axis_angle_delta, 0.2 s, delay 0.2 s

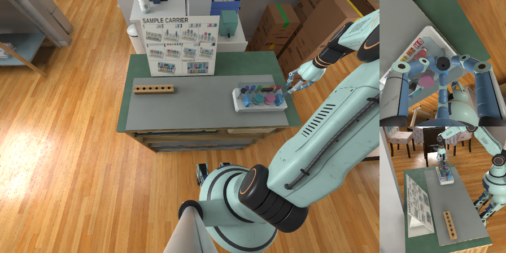R 431 -344 954, -1 0 -100, -96 -29 1, 36, tips 0 -26 147, 23 13 147, -22 13 147. Base. Camera 29 207 1493, 36 -2 -93, -4 -100 0

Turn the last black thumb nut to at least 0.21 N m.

position: -1.0 0.6 5.8; gripper: 3.9; thumb: 0.0 -0.2 0.0; index: 0.1 0.2 0.0; middle: -0.1 0.0 0.0
base: 0.0 0.0 0.0
